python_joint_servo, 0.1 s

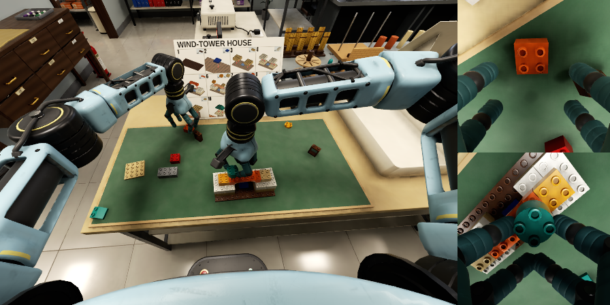R joints 107 29 -102 117 100 -79 36, 374 -45 126, 2 1 -100, 65 76 2, 24, tips 18 -20 129, 19 21 131, -19 5 129, -19 -4 130. L joints 84 14 -88 48 85 -87 93, 612 133 61, 0 0 -100, -51 -86 0, 56, tips 19 36 131, 19 -36 131, -19 -36 131, -19 36 131. Torso joints 641. Base. Head -4 54. Camera 128 -5 531, 58 -4 -81, -7 -100 0
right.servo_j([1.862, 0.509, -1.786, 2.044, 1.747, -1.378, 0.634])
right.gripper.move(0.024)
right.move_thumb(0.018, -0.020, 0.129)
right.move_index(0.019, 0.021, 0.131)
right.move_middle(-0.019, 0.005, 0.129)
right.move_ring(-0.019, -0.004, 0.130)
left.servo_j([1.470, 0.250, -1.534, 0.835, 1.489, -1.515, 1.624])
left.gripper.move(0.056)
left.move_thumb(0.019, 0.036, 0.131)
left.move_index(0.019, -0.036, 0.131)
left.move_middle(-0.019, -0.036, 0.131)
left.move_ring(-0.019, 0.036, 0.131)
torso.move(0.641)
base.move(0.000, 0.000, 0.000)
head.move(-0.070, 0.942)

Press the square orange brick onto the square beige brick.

right.servo_j([1.817, 0.417, -1.806, 1.983, 1.697, -1.330, 0.690])
right.gripper.move(0.010)
right.move_thumb(0.018, 0.010, 0.114)
right.move_index(0.019, -0.026, 0.098)
right.move_middle(-0.019, -0.034, 0.094)
right.move_ring(-0.019, 0.034, 0.094)
left.servo_j([1.470, 0.251, -1.534, 0.838, 1.487, -1.514, 1.627])
left.move_thumb(0.019, 0.036, 0.130)
